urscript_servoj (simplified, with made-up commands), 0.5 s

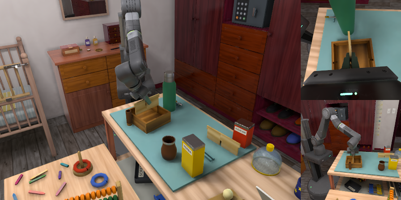R joints 2 46 69 26 83 -129, 569 25 901, -26 45 -86, 87 50 0, 5. Torso joints 405. Camera 1601 -97 1468, -87 11 -47, 15 99 -4
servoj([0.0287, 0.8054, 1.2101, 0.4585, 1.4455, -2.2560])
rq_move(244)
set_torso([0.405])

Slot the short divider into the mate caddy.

servoj([0.0280, 0.8342, 1.2215, 0.4612, 1.4086, -2.2739])
rq_move(254)
